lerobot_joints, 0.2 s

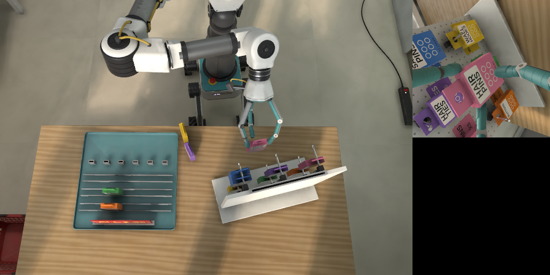R joints 106 26 -93 125 58 -94 -29, 628 16 221, 66 -2 -75, -45 79 -42, 54, tips 0 -37 199, 23 13 198, -32 19 199. Torso joints 270. Base. Camera 890 -165 1139, -30 3 -95, 10 100 0
{"j1.pos": 106.3, "j2.pos": 25.7, "j3.pos": -93.1, "j4.pos": 125.3, "j5.pos": 57.7, "j6.pos": -94.3, "j7.pos": -28.8, "grip.pos": 31, "thumb_x.pos": 0.0, "thumb_y.pos": -36.6, "thumb_z.pos": 198.9, "index_x.pos": 23.4, "index_y.pos": 13.4, "index_z.pos": 197.8, "middle_x.pos": -32.0, "middle_y.pos": 19.1, "middle_z.pos": 199.4, "t1.pos": 269.8, "forward.pos": 0.0, "left.pos": 0.0, "turn_left.pos": 0.0}

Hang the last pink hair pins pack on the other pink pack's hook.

{"j1.pos": 108.6, "j2.pos": 14.6, "j3.pos": -91.5, "j4.pos": 117.6, "j5.pos": 60.8, "j6.pos": -95.3, "j7.pos": -27.8, "grip.pos": 22, "thumb_x.pos": 0.0, "thumb_y.pos": -31.0, "thumb_z.pos": 198.1, "index_x.pos": 23.6, "index_y.pos": 13.8, "index_z.pos": 198.0, "middle_x.pos": -25.3, "middle_y.pos": 10.5, "middle_z.pos": 197.5, "t1.pos": 268.9, "forward.pos": 0.1, "left.pos": -0.1, "turn_left.pos": 0.0}
